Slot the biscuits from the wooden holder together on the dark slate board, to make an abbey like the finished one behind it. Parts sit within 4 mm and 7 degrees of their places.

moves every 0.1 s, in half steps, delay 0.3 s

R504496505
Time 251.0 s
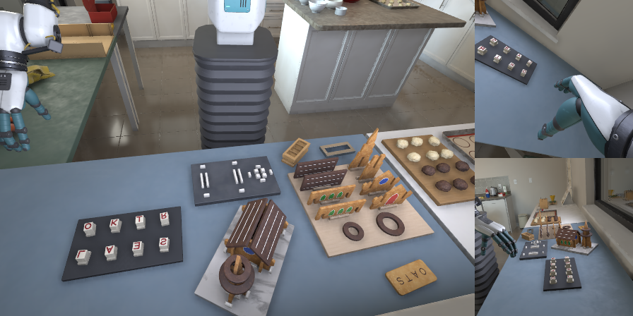C545 R379601373500600500506500400096t515488623i521606624m504606625r487607622l472604602e388508464

hold
Ri501500500r500489501l500498501
Ri502500500m501500500r500458494l502476507
Rm502500500r502436467l506446496
Rm502500500r503448447l507438468
Ri501500500r502476456l504462454
Rl502488462
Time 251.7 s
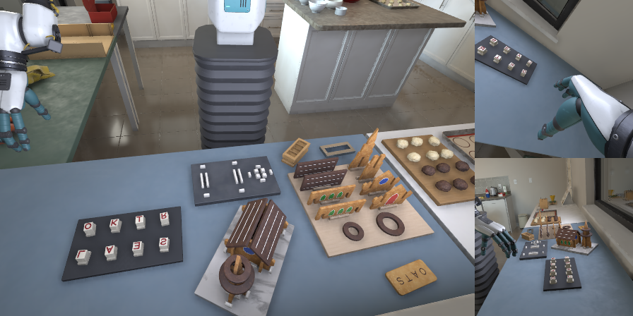C545 R378601373500600500506500400096t515488623i522605624m504606625r487578620l473590608e388507464

Rl500500484
Rr500501495l501500494
R506502505r500500498l500500498
R506512505r500500498e495520506
R506528505r500500498e492538507
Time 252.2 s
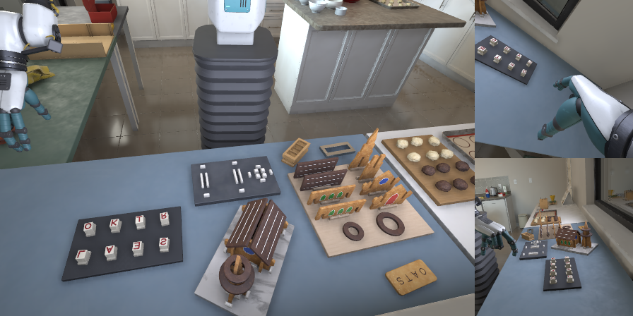C545 R378601373500600500506500400096t515488623i524605624m506606625r490540570l478538561e388507464

R504546506r500500498e492556507
R503554504e492562503
R503556504e492562503
R505548503e491558504
R505540503e491554509
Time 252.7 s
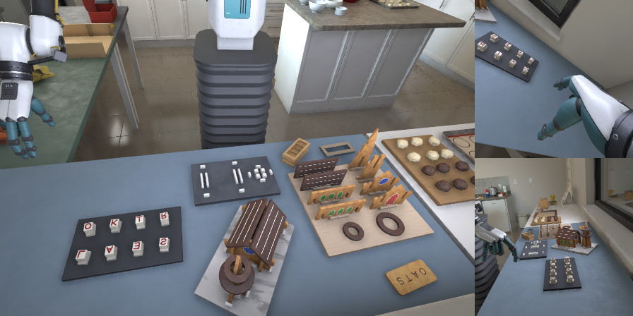C545 R378610374500600500506500400096t515488623i524605624m506606625r490540566l478539560e387516464

R504542505e489556508
R505544507e489556508
R504538505e491550509
R505532503e491550509
R504536505e490554511
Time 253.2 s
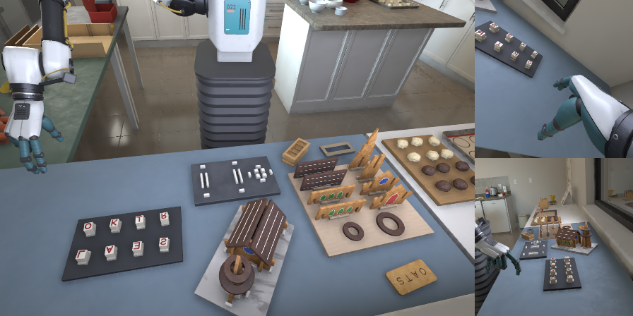C545 R379621374500600500506500400096t515488623i524605624m506606625r490540566l478539560e386527465

R504536505e487556511
R504530505e488556514
R504518505e486552518
hold
hold
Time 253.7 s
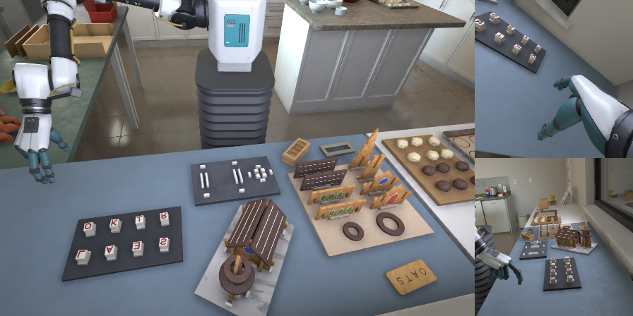C545 R379632374500600500506500400096t515488623i524605624m506606625r490540566l478539560e383542468

hold
hold
hold
R503494504t500502501i500497501m500498500
R503490504t500512501i500485501m500488500
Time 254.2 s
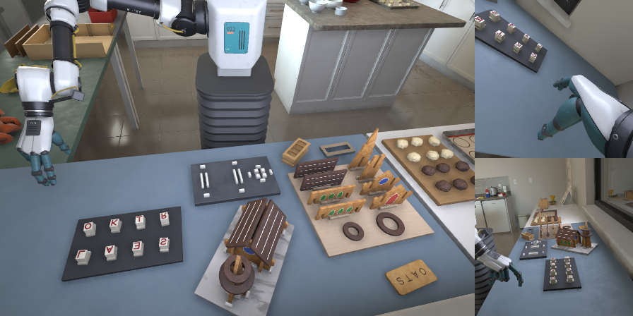C545 R379632374500600500506500400096t515488623i524605624m506606625r490540566l478539560e381546470

Rt500511501
Rt500513501i500489500m500488500
Rt500512500i500490500m500488500
Rt500512500i500489500m500488500
Rt500511500i500489500m500488500
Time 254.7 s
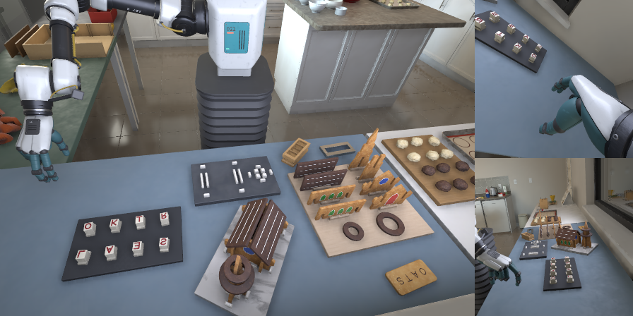C545 R379631374500600500506500400080t515498624i524591626m506595625r490540566l478539560e381546470

Rt500511500i500489500m500488500
Rt500510500i500488500m500488500
R506496505t500509500i500487500m500488500
R506494505t500510500m500488500
Rt500510500i500493500m500495500
